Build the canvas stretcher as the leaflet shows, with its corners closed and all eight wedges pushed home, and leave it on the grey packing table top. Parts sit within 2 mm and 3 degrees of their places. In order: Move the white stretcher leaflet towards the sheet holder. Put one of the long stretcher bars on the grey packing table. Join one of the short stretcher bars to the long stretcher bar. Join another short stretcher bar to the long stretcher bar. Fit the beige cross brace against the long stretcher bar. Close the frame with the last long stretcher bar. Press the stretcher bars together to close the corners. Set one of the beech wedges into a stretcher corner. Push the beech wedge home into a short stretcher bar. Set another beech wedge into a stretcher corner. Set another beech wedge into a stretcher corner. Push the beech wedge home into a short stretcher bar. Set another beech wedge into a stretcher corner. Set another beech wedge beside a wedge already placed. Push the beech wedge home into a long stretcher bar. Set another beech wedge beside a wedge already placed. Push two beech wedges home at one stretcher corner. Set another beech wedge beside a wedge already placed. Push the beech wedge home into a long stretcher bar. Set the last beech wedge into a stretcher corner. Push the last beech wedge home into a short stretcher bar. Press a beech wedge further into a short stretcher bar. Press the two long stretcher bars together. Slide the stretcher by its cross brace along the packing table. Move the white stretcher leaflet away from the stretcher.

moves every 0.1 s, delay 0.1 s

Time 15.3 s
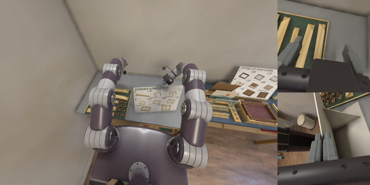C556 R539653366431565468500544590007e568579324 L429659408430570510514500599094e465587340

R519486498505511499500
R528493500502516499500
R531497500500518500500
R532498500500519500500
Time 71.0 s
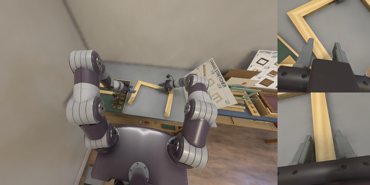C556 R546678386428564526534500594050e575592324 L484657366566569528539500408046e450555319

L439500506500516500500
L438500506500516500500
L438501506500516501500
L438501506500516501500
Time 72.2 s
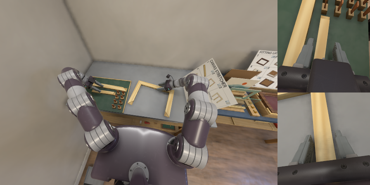C556 R546678386428564526534500594050e575592324 L419667372571569488483500401046e413592330

hold
L501501499
hold
hold
hold
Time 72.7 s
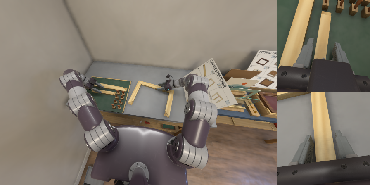C556 R546678386428564526534500594050e575592324 L419669372571570489484501401046e412593330

hold
L503498499
hold
hold
L501499499
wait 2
L504502499500500501500
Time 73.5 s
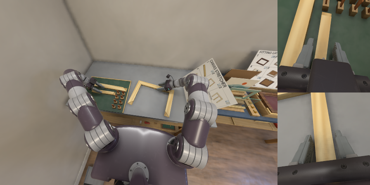C556 R546678386428564526534500594050e575592324 L420669372571570489484501401046e413593330

R501500498 L507506498501500502500
L506510498501500502500
L504512499
L502511499
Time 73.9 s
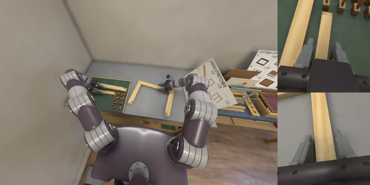C556 R546679386428564526534500594050e575592324 L422673372570571489484501401046e414594331

L501509499
hold
L501500499
R501499499501500500460 L501499499500500501460
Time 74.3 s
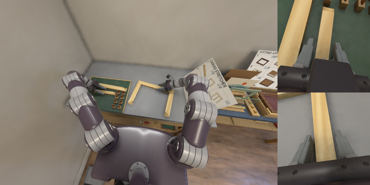C556 R546679386428564526534500594050e575592324 L422676372570571489484501401046e414595331

R501499499501500500460 L501499499500500501460
R501499499500500500490 L500498499500500500460
R501499499500500500490
R501499499500500500490
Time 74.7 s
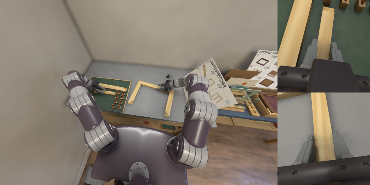C556 R546679386428564526534500594040e575592324 L422676372569571489484501401029e414595331

L501499499
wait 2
L501495499
L501490499
L501486499
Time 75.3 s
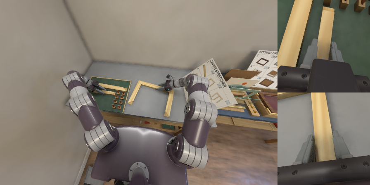C556 R546679386428564526534500594040e575592324 L422675372569571489484501401029e414594331

L501483498
L501475498
L504468498500499500500
L517465495500495500500
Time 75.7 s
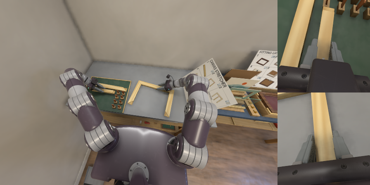C556 R546679386428564526534500594040e575592324 L422667372569572490484501401029e415586330

L533468492500489500500
L549480489500484499500
L558492487500480499500
L560497486500478499500
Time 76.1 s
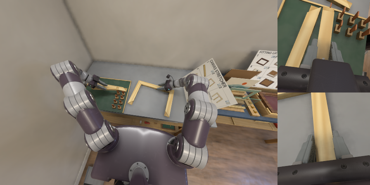C556 R546679386428564526534500594040e575592324 L438657369570571503503501400029e425566323

L560498485500478500500
L559499485500478500500
L559499485500478500500
L558499484500478499500
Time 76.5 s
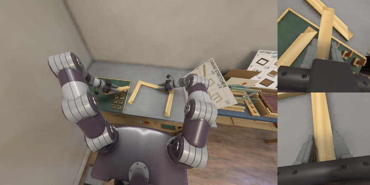C556 R546679386428564526534500594040e575592324 L464656363565571527536502407029e440554316

L558500484500478499500
L557500484500478500500
L556500484500478500500
L554500484500479500500
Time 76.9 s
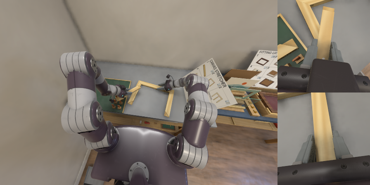C556 R546679386428564526534500594040e575592324 L489656357553571547565501424029e460550306

L552500485500479500500
L552499485500480500500
Re500501499 L551499485501480500500e548502484
L547509489501482500500
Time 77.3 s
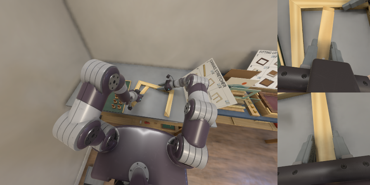C556 R546679386428564526534500594040e575593324 L512656352536570561586501448029e480551296

L542523496500485500500
L530533505500491499500
L516535513500496499500
L507530516
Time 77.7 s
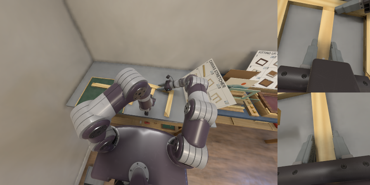C556 R546680386428564526534500594040e574594324 L528669351524570567594501465029e498564300

L503523513
L501513507
L499504502
hold
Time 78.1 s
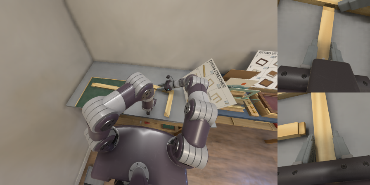C556 R546680386428564526534500594040e575593324 L530677356524570567594501466029e501570304

hold
hold
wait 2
L497500500
hold
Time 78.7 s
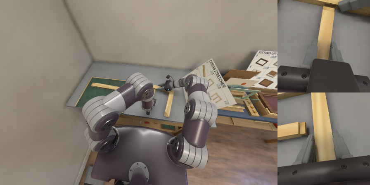C556 R546680386428564526534500594040e575593324 L529678356524570567594501466029e500570304

hold
hold
L500500499
L501501500
L502502501499500500500
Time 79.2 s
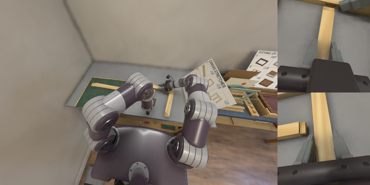C556 R546680386428564526534500594040e575593324 L529678356524570567594501466029e501571305

L502503501
L502503501
L502501502500501499500
L502500503
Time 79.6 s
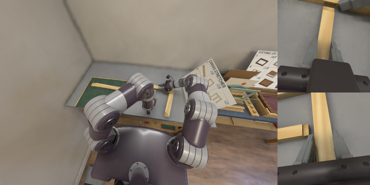C556 R546680386428564526534500594040e575593324 L531679357524571566594500465029e501572306

L501500504
L501499504
L501499504
L501499504
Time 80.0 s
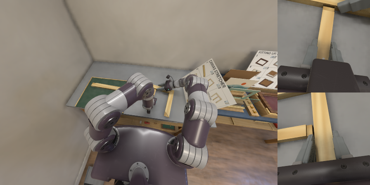C556 R546680386428564526534500594040e575593324 L532680360525571566594500465029e501573307

L501499504
L501499504
L501499504
L501499503500500500500
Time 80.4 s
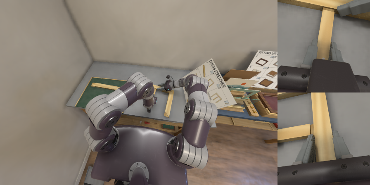C556 R546680386428564526534500594040e575593324 L532680362525571566594500465029e501573308

L501499504
L501499504
L500499503
L500499502
